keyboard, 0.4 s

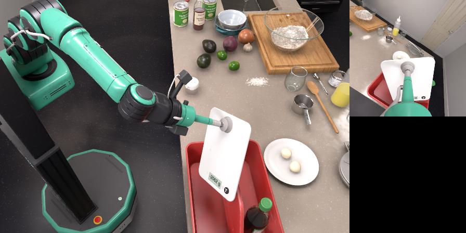R 141 619 460, 82 55 18, 47 -45 -76, 0. Camera 961, 0 78 62, 100 0 0

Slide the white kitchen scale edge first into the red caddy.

> a3 f3 s43 i13 e10 l3
